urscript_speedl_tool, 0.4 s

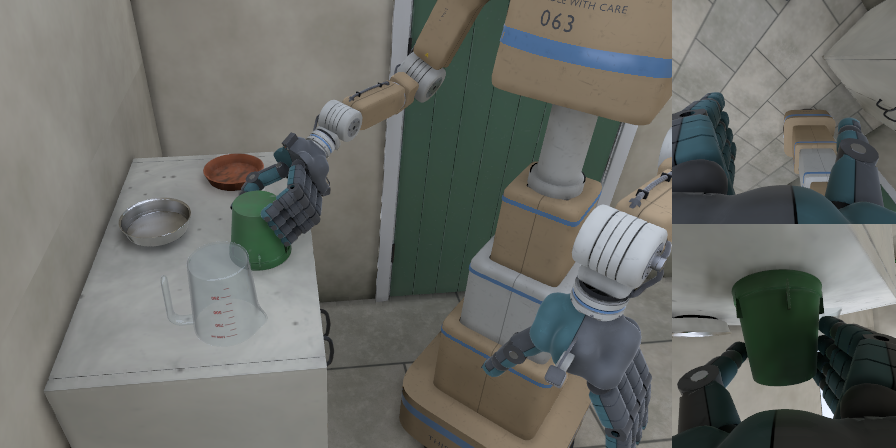R -147 634 907, -59 44 -68, 72 -9 -69, 98, tips 0 -66 180, 43 59 184, 14 59 184, -14 59 184, -43 59 184. L 308 635 468, 0 100 0, -78 0 63, 156, tips 0 97 180, 43 -93 183, 14 -93 183, -14 -93 183, -43 -93 183. Camera 1626, 0 59 81, 100 0 0

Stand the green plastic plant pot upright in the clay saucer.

speedl(in_tool([-0.072, -0.019, -0.025, -0.01, 0.08, 0.26]), a=5) # right
rq_move(118) # right
set_thumb([0.000, 0.000, 0.000]) # right
set_index([0.000, 0.000, 0.000]) # right
set_middle([0.000, 0.000, 0.000]) # right
set_ring([0.000, 0.000, 0.000]) # right
set_little([0.000, 0.000, 0.000]) # right
speedl(in_tool([0.000, 0.000, 0.000, 0.00, 0.00, 0.00]), a=5) # left
rq_move(0) # left
set_thumb([0.000, 0.000, 0.000]) # left
set_index([0.000, 0.000, 0.000]) # left
set_middle([0.000, 0.000, 0.000]) # left
set_ring([0.000, 0.000, 0.000]) # left
set_little([0.000, 0.000, 0.000]) # left
